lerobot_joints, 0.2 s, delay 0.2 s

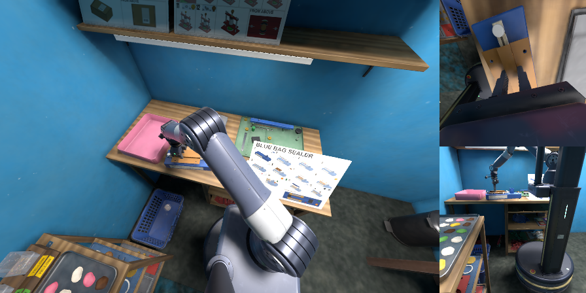R joints -57 67 58 -1 55 138, 378 490 874, 1 -1 -100, 99 17 1, 22. Torso joints 590. Base. Head 14 56. Camera 10 173 1603, 54 13 -83, 24 -97 0
{"j1.pos": -57.3, "j2.pos": 66.9, "j3.pos": 58.0, "j4.pos": -1.0, "j5.pos": 55.0, "j6.pos": 138.3, "grip.pos": 20, "t1.pos": 589.5, "forward.pos": 0.0, "left.pos": 0.0, "turn_left.pos": 0.0, "pan.pos": 14.1, "tilt.pos": 56.0}

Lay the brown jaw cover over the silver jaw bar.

{"j1.pos": -57.3, "j2.pos": 67.6, "j3.pos": 57.9, "j4.pos": -1.1, "j5.pos": 54.4, "j6.pos": 138.4, "grip.pos": 0, "t1.pos": 589.6, "forward.pos": 0.0, "left.pos": 0.0, "turn_left.pos": 0.0, "pan.pos": 14.0, "tilt.pos": 56.0}
